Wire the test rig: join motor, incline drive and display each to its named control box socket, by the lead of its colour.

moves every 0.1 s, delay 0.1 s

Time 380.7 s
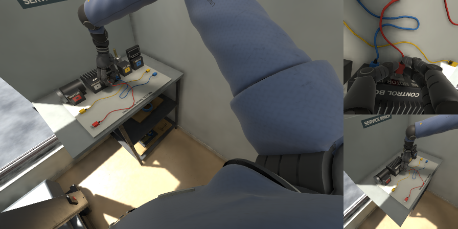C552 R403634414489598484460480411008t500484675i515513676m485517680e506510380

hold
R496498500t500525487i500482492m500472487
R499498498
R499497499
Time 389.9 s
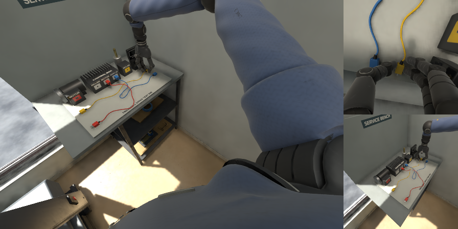C552 R453642458499600504413498549018t500480677i515523680m485517679e537525390

Ri500491498
Ri500492499
Ri500493499
hold
hold
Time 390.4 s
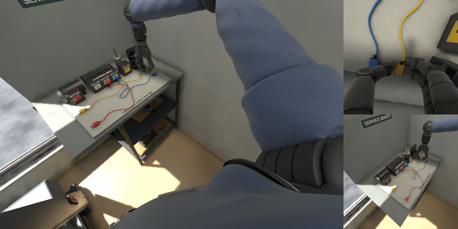C552 R453642458499600504413497549019t500479676i515522679m485518678e537525390

hold
Rt500506498i500493498m500495499
Rt500519492i500483493m500486494
Rt500530485i500473489m500477490
Rt500530484i500472488m500474488
R501499498
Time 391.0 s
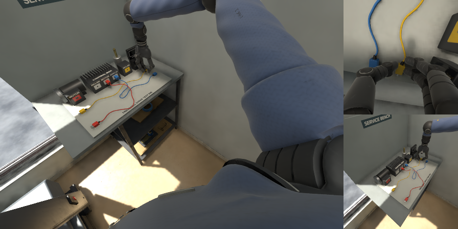C552 R453642457499600504413498549010t500484674i515516676m485517677e537525390

R501490498
R500484497500494500500
R498482495501484501500
R495486493501476502500
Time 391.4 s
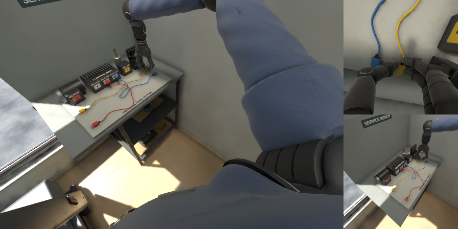C553 R453639456499600504410498543009t500485674i515515676m485518678e539521389

R492488491501472503500e504489498
R490491489501471503500e503490498
R488492487501470503500e503489497
R488494486500470504500
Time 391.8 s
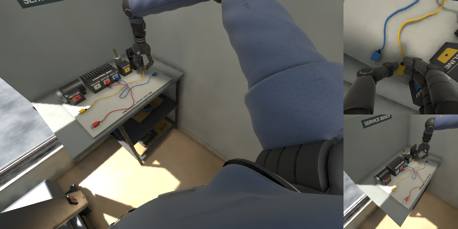C552 R450635453494600504400494504009t500485674i515514676m485518678e541515388

R487494486499470504500
R486496486499470503500
R485496487499471503500
R485497487499471504500
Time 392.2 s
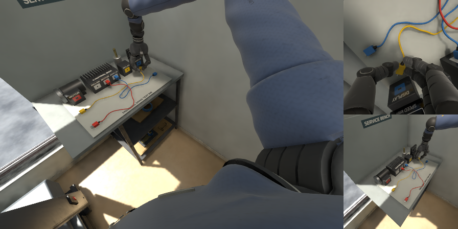C552 R444633448488599500408489462009t500485674i515514676m485518678e540512387

R485497488498471504500e490506501
R485498489498471503500e484508501
R486499490498471502500e479504499
R487499492498474502500e478503498
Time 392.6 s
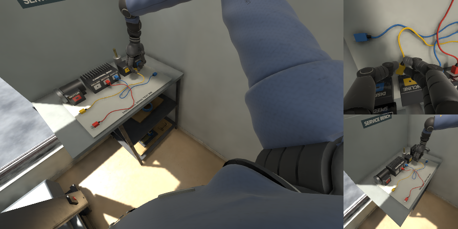C552 R438633443486599492432484428009t500485674i515514676m485518678e535513387

R490499495498479502500e481509500
R493500497499485501500e485512501
R496500499499490501500
R498500499500495500500
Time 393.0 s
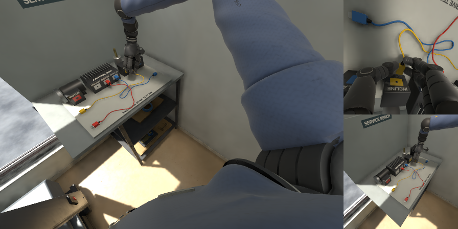C552 R434633441486598486455481412009t500485674i515514676m485518678e530514386

R498500499500498500500
R498499499500499500500
hold
hold
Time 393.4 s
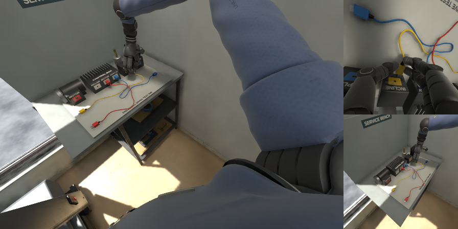C552 R434634442487598485459480411009t500485674i515514676m485518678e529515386

hold
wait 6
Rt500522489i500483493m500477490
Rt500518492i500487495m500480493
hold
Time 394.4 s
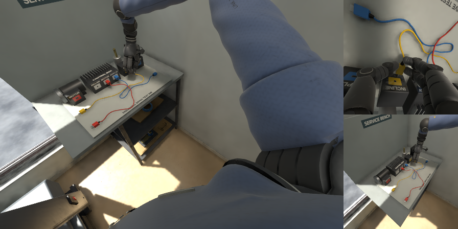C552 R434634442487598485459480411009t500485674i515514676m485518678e529515386

Ri500486494m500480492
hold
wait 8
R497498502500499500500
R494498505501498500500
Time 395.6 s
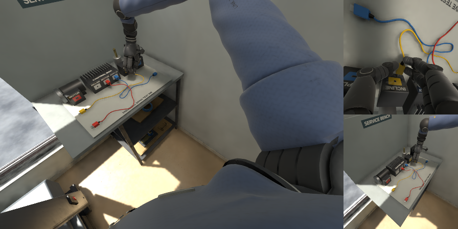C552 R434634442487598485459480411009t500485674i515514677m485518679e528515386

R493498506501498500500
R494498505
R495498503500499500500
R496500501
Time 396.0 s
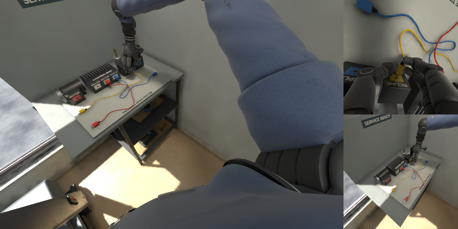C552 R431633445487598485461481410009t500484674i515514677m485518679e524516385

hold
hold
hold
hold
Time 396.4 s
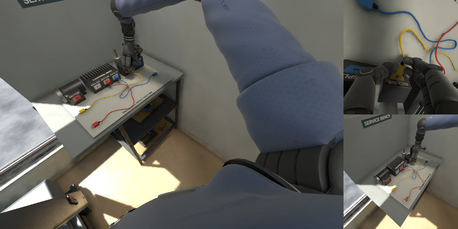C552 R431634445487598485461481410009t500484674i515514677m485518679e523516385

hold
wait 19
R498499499
R497500500
R497500500
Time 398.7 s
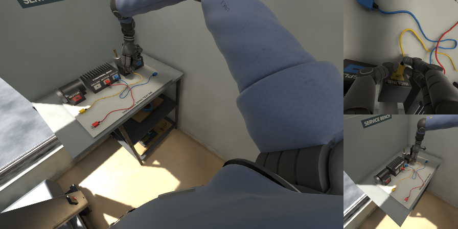C552 R430634445487598485461481410009t500484674i515514677m485518679e522516385

R497500500
R498499500
R499499500
R499499499
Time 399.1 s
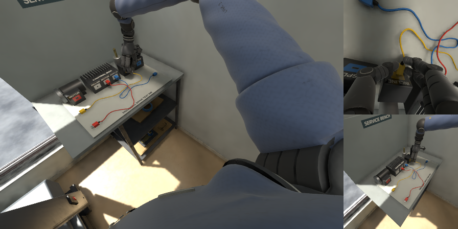C552 R430634446487598485461481410009t500485674i515514677m485518679e521517385

R498499498
R497498499
R497498501
R496498502t500522489i500483493m500477490
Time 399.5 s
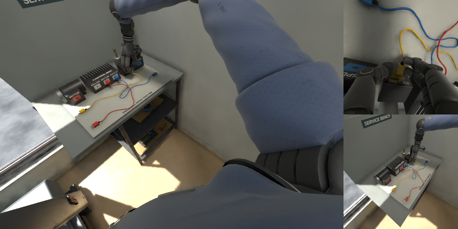C552 R429634446487598485461481410009t500485674i515514677m485518679e520517385

R496498502t500525487i500481491m500474488
Rt500528485i500478490m500472487
hold
hold
R497498500
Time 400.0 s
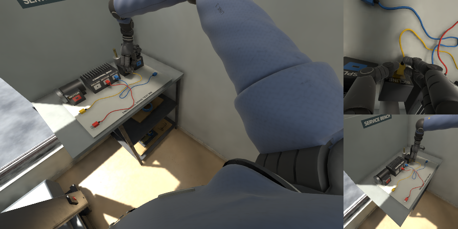C552 R429634447487598484461481410008t500485674i515514676m485518679e519518385

R496498501501501500500
R494498502501502499500
R492497503501502499500e485511499
R491497504501502498500e483512498
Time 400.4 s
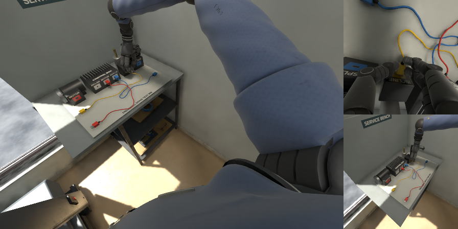C552 R428634448488598485459482411008t500486674i515514676m485519679e516518385

R492498503e486512499
hold
R496498501
R500498498
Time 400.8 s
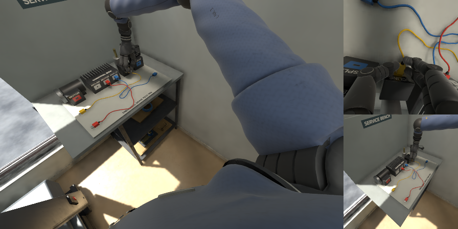C552 R427635448490598485458482411008t500486674i515514677m485519679e514521385

R501498497
R500498497501501500500
R499498498t500525487i500481491m500473488
R497498499t500528485i500479490m500471486
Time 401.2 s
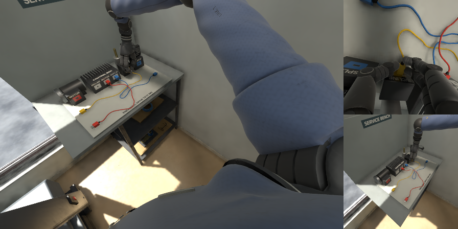C553 R428634447490599486457483411008t500486674i515513676m485519679e517520385

R496498500
hold
hold
hold
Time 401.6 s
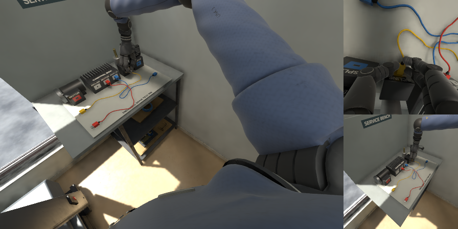C552 R427634448490598486457483411008t500486674i515513676m485519679e516520385

Rt500524487i500482491m500474488
Rt500510495i500494497m500487494
Rt500493501i500508501m500502498
Rt500486502i500512501m500508499
Rt500485503i500513502m500508500
Rt500488502i500511501m500507500
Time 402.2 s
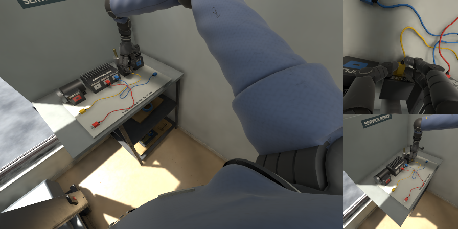C552 R427634448490599486457483411021t500479675i515521677m485523678e516520385

Rt500490502i500504501m500503500
Ri500500501m500501500
Rt500494501i500498500m500499500
hold
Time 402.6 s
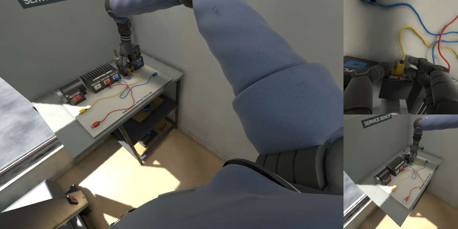C552 R427634448490599487457484411034t500472677i515528679m485527678e516520385

R500494500t500495501
R500486500
R507481497500503500500
R520483490501512499500t500501500
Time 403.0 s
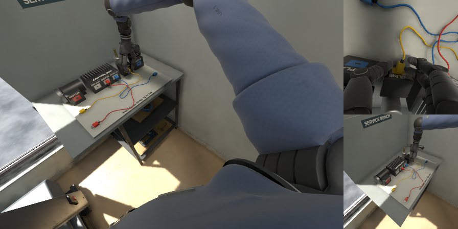C553 R427631448489599487456484411037t500467677i515527678m485527678e519517385

R532487487501522499500t500504499
R535492490502529498500t500505499
R534496495502533498500e545504506
R531499497501534497500
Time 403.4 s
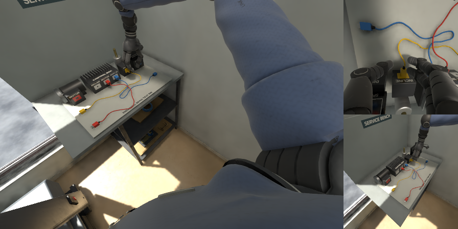C552 R439627444488599494429487431033t500471677i515527678m485527678e540516388

R530500498501534497500
R529501499501534497500
R529502500501534497500
R528503501500534497500e517508502
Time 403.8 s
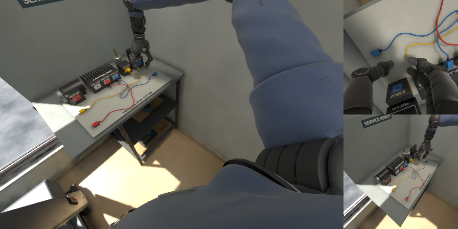C552 R452627445490600501404491473032t500472677i515527678m485527678e554519389

R526505501500533497500e509500500
R522506502500533496500e503497499
R519506502499532496500e500502500
R513506501499528497500e497504501
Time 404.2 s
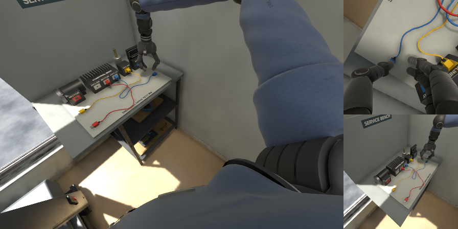C552 R463630446496600504402495521032t500472677i515527678m485527678e558518389

R508506500499522498500e494502501
R504503500500514498500e492498500
R502501499500508499500e493498500
R500500498500504500500
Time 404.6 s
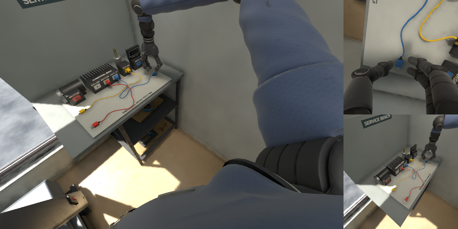C553 R466633446500600503412498547032t500472677i515527678m485527678e556517389

hold
hold
R499499499
hold
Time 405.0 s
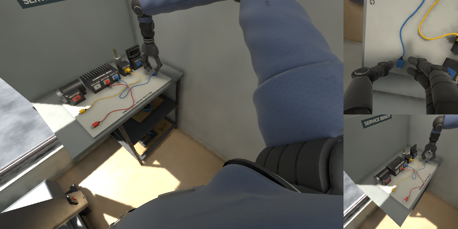C552 R466633446500600503413498549032t500472677i515527678m485527678e556517389

hold
hold
R500507499
R500516499501500499500
R500519499
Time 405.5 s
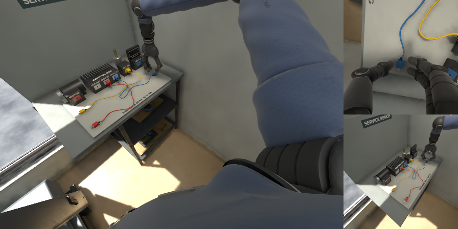C552 R466637446500600503413499549032t500472677i515527678m485527678e556519389

R499516499
R500513498
R500511498
R500506498
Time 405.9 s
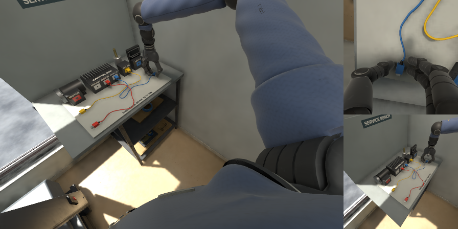C552 R466642446501600504413499549032t500472676i515527678m485527678e555523390

R500506498500500500500
hold
hold
Rt500507500i500492500m500492500
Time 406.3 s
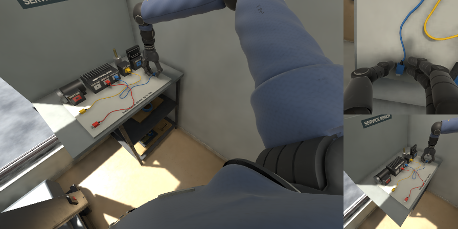C552 R466642447500600503413499549032t500472676i515527678m485527678e555523391

Rt500511500i500489500m500488500
Rm500488500
Rt500513500i500487500m500495500
R500507498t500506499i500488499m500496500
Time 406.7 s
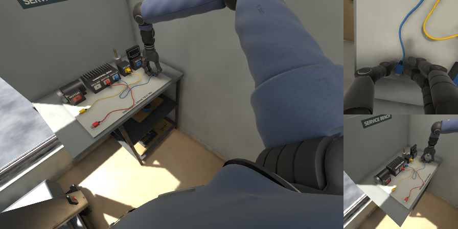C552 R466642447500600503413498549021t500477678i515525679m485516678e555523391

Rt500502499i500492499m500499500
Ri500490499m500499500
Ri500491498
hold
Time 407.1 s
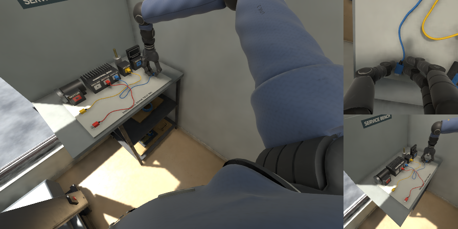C552 R466642447499600503413498549020t500477677i515523679m485516679e556523391

hold
hold
Rt500501500i500492499
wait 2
Ri500495499
Rt500513495i500487496m500489496
Rt500525489i500478491m500480491
Rt500534482i500469487m500473487
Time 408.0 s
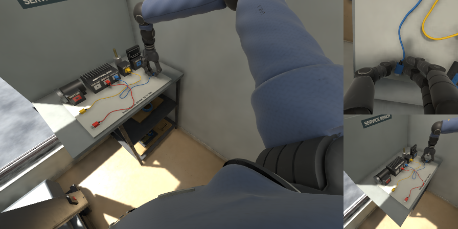C552 R466642447499600504413497549016t500480676i515522679m485515678e556523391

R502501497i500474489
R501492497t500529485e496495499
R500485498500494500500e498490498
R498482500501484501500e501488497
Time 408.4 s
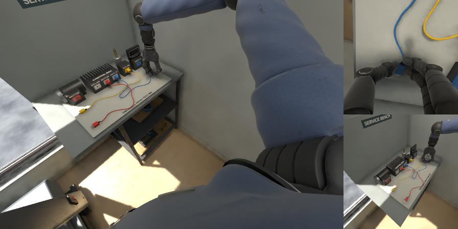C553 R466641446500600504413498549009t500483674i515513676m485516678e556520389

R496486502501475502500e501492498
R494490505501471503500e499495499
R492492508501470503500e496495499
R491493509501470503500e493495499
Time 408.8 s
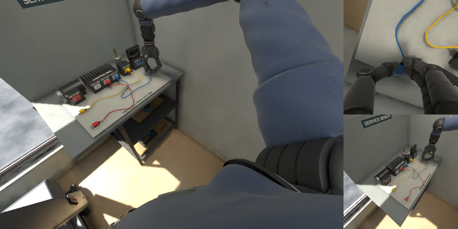C552 R464636448495600504401495515009t500484674i515513676m485516679e556516388

R489493509500470503500e490496499
R489494510500471504500e488498500
R488495511500470504500
R489496511499470503500e483508502
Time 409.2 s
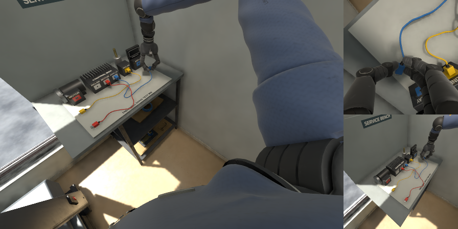C552 R460634453489599501404490472009t500484674i515513676m485516679e552513388

R487497511499470503500e480512503
R487498511499470503500e475513503
R488497511499471503500e471515503
R488498510498471503500e464516502
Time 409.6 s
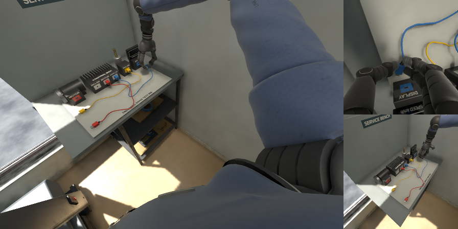C553 R455633458486599494426485435009t500484674i515513676m485516679e543517388

R490500509498474502500e463517501
R491499507499479502500e466514500
R494500504499485501500e471511499
R497499502500490500500
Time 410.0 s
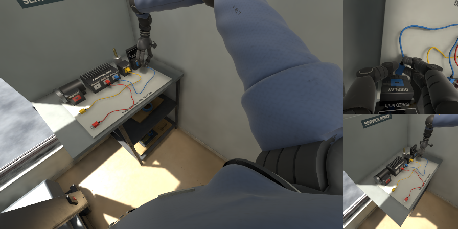C553 R451634461486598486453481414009t500484674i515513676m485516679e532521388

R497498500500494500500
R498499500500497500500
hold
hold
